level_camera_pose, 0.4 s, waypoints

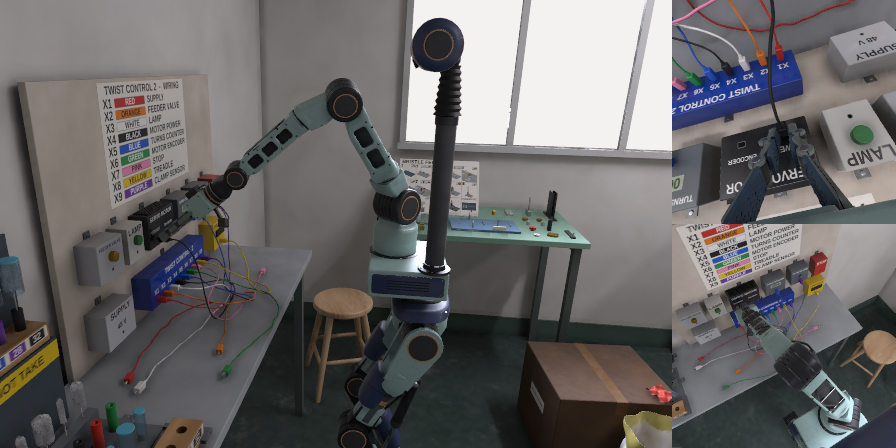R -476 472 1363, -76 65 10, -13 -1 -99, 15. Base. Camera 744, 1 30 95, 100 -2 0
R381618591424565510487499401015 B500500500

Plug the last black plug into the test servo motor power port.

R376618592424564510487499401000
